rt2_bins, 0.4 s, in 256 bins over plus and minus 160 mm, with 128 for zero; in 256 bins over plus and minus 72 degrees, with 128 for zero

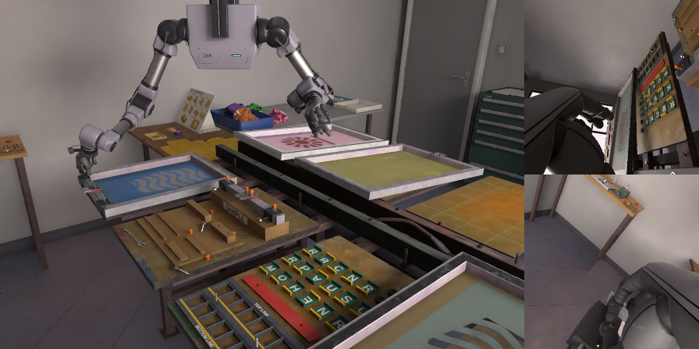R 302 -559 39, 0 0 -100, -69 -72 0, 0, tips 15 35 108, 22 55 110, 5 45 63, -12 43 56, -28 40 51. L 427 413 282, 42 53 -74, -90 36 -26, 96, tips 15 12 123, 26 -105 124, 5 -106 125, -16 -106 122, -40 -102 103. Base. Camera 1821 337 668, -93 -9 -36, -10 100 0

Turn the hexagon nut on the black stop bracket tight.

0 129 125 128 128 128 214 247 128 125 128 128 131 128 128 128 128 128 128 128 128 128 128 128 128 128 128 128 128 0 128 128 128 128 128 128 128 128 128 128 128 128 128 128 128 128 128 128
